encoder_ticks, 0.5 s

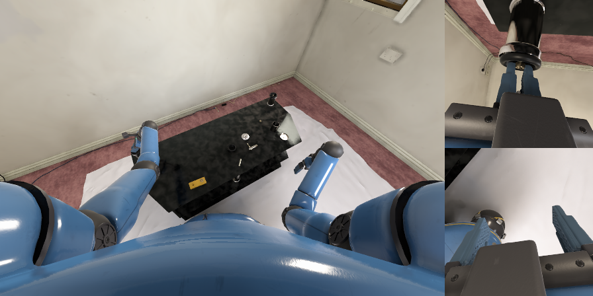R joints 35 9 101 0 -110 -35, 410 -450 570, 0 0 -100, 0 -100 0, 94. L joints 18 35 45 -45 -80 -86, 563 534 548, -17 68 -71, -97 -24 0, 12. Torso joints 407. Base. Head 0 58. Camera 99 0 1318, 52 0 -85, 0 -100 0
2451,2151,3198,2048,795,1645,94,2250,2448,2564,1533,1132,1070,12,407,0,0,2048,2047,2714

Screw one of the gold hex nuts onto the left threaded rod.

2450,2152,3198,2047,794,1646,94,2252,2413,2615,1531,1165,1014,0,407,0,0,2048,2048,2714
